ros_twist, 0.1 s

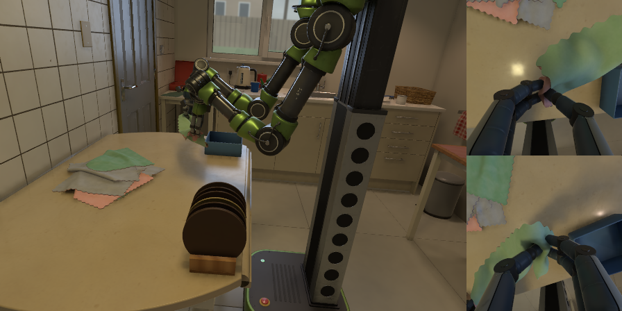R 586 -242 1000, 9 0 -100, -33 -94 -3, 0, tips 0 -7 146, 12 10 147, -12 9 147. L 507 -43 981, 12 -9 -99, -15 -99 7, 0, tips 0 6 145, 12 -8 146, -12 -8 146. Base. Camera 305 1119 1342, 3 -93 -36, -100 -6 6

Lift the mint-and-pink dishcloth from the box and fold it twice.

right_twist: {linear: {x: -0.026, y: 0.058, z: -0.122}, angular: {x: -0.03, y: 0.11, z: 0.51}}
right_gripper: {position: 0.000}
right_thumb: {thumb_x: 0.000, thumb_y: 0.000, thumb_z: 0.000}
right_index: {index_x: 0.000, index_y: 0.000, index_z: 0.000}
right_middle: {middle_x: 0.000, middle_y: 0.000, middle_z: 0.000}
left_twist: {linear: {x: -0.037, y: -0.023, z: 0.069}, angular: {x: -0.15, y: -0.07, z: 0.27}}
left_gripper: {position: 0.000}
left_thumb: {thumb_x: 0.000, thumb_y: 0.000, thumb_z: 0.000}
left_index: {index_x: 0.000, index_y: 0.000, index_z: 0.000}
left_middle: {middle_x: 0.000, middle_y: 0.000, middle_z: 0.000}
cmd_vel: {linear: {x: 0.000, y: 0.000}, angular: {z: 0.00}}
